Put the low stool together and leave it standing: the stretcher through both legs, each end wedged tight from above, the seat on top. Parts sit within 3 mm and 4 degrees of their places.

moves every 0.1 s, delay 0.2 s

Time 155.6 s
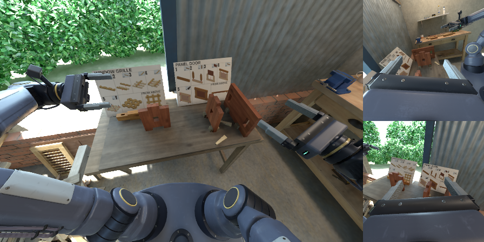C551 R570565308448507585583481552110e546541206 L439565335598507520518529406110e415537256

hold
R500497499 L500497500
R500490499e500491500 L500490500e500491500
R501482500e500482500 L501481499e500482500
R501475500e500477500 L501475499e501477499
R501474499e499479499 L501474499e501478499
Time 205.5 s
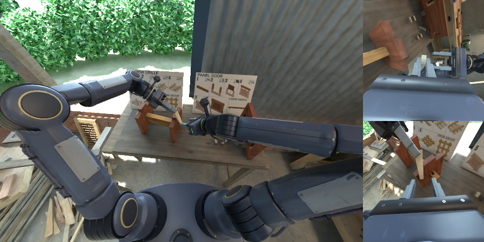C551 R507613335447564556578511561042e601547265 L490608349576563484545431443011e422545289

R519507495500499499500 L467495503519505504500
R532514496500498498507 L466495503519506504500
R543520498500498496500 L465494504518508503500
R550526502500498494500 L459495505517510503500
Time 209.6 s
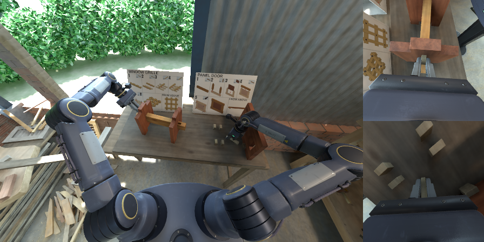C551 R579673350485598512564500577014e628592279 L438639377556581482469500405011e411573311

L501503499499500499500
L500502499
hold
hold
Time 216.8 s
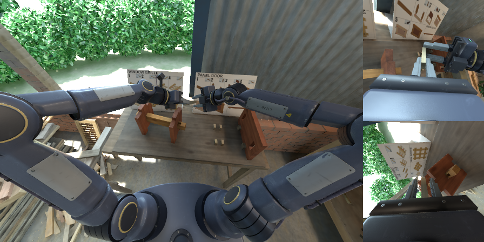C551 R519608366445565553515570430042e600550277 L509602358572558539570442458011e426537276

R515488488501499497500e510503485 L494496494501502501500
R519491490502498493500e510503486 L495497493501506503500
R522496494503496489500e508503490 L496498494502510506500
R524502498504495485500e504501493 L497500496503513508500
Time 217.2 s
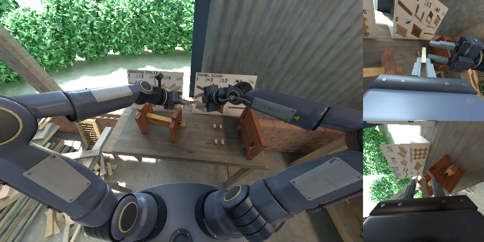C551 R524604362448567553519570432042e604551271 L507601356572559537569444455011e425536274

R526506500505494483500e500498493 L499501496503516509500
R527506500505494482500e497496493 L499501496503517510500
R527507500505494481500e496495493 L499502496503518510500
R528507500505493481523 L499502496503518510500
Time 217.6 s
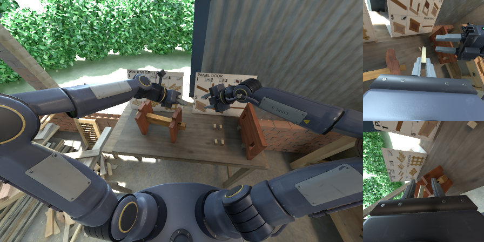C551 R535606362460574554541567438042e605550268 L506601355571567524564455438011e426537277

R532507500505493480500 L499502496503518510500
R535508499504493481500 L499501496504517510500
R537508497503493481500 L499501496504517510500
R539509496502492481500 L499501496504517511500
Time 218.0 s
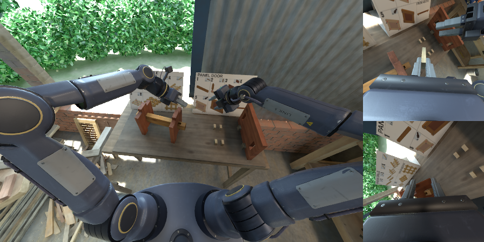C551 R548609362475579556564557448051e604549264 L506602354565576510552466421011e429539282

R542510495502492481500 L499502497504517511500
R544511493501491482500 L500503498504517511500e508506515
R546511490500491482500 L499503498504516512500
R549512487499490482500 L499503499505516512500
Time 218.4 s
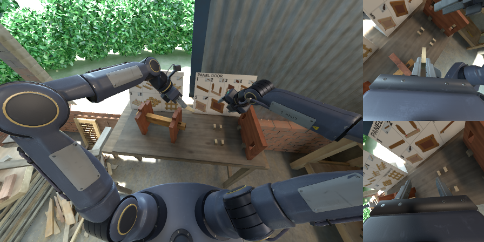C551 R563613361489582556580541456065e605548259 L506603353555583501538477410011e432540288

R551512484499489483500 L500503498505516512500
R553513480498488484500 L500504499505516512500
R551514476497487486500e519518474 L500505499506515513500
R545514473496488488500e520521473 L500505500506514513500
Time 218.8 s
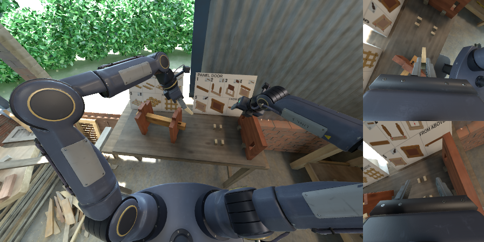C551 R584618356501584554593519470065e609551250 L506605353540592496518488402011e438542292

R538512472496489491500e517521472 L501506500506514514500
R527509477497491494500e511516478 L501507501505513514500
R516505484498494496500 L500508502506513515500
R506502491 L500510502506512516500
